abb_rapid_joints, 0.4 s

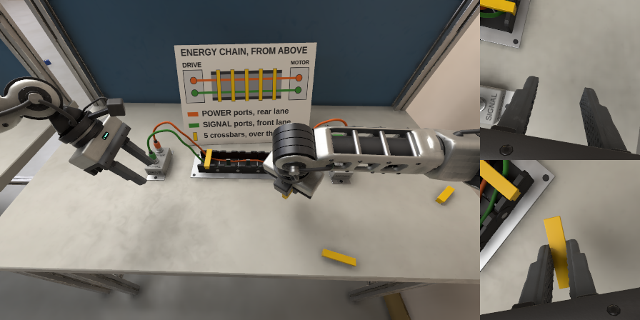R joints 68 33 -89 119 -128 101 124, 384 -127 75, 26 -22 -94, -63 -78 1, 15. L joints 67 70 -75 112 -75 68 -56, 389 219 134, -1 -50 -87, -100 2 0, 44. Torso joints 484. Base. Head 0 50. Camera 117 0 492, 64 0 -77, 0 -100 0
T_ROB_R: MoveAbsJ [68.4,32.9,-89.2,119.3,-127.5,101.2,123.9], vmax, fine, tool0;
T_ROB_R: g_MoveTo 14.9;
T_ROB_L: MoveAbsJ [66.8,70.2,-74.8,111.9,-75.1,68.4,-55.8], vmax, fine, tool0;
T_ROB_L: g_MoveTo 44.3;
Set_torso [483.5];
Set_base [0.0,0.0,0.0];
Set_head [0.1,49.9];

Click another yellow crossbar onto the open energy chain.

T_ROB_R: MoveAbsJ [74.4,22.4,-89.0,101.0,-124.8,88.4,91.3], vmax, fine, tool0;
T_ROB_R: g_MoveTo 0.2;
T_ROB_L: MoveAbsJ [66.8,70.3,-74.8,111.9,-75.0,68.4,-55.8], vmax, fine, tool0;
Set_base [-0.1,0.0,0.0];
